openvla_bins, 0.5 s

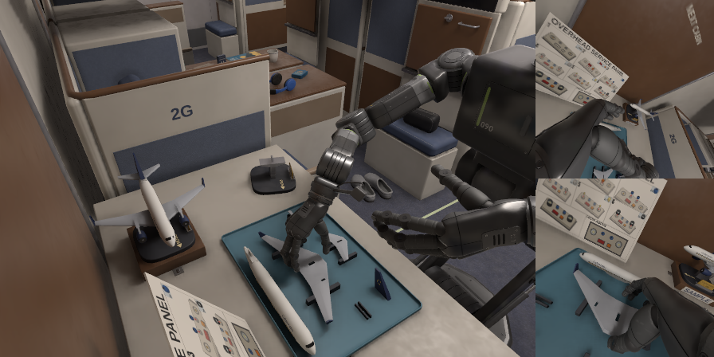R 100 186 824, 16 90 40, -87 32 -38, 74, tips 15 2 124, 24 91 126, 6 91 125, -10 40 66, -21 39 60. L 205 24 500, -47 -38 80, 79 -59 18, 96, tips 15 12 123, 21 -106 124, 4 -106 125, -13 -107 122, -28 -104 102. Base. Camera 694, -3 -80 -60

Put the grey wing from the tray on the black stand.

129 141 137 128 128 128 196 128 128 128 128 128 128 128 128 128 128 128 128 128 128 128 128 128 128 128 128 128 255 128 128 128 128 128 128 128 128 128 128 128 128 128 128 128 128 128 128
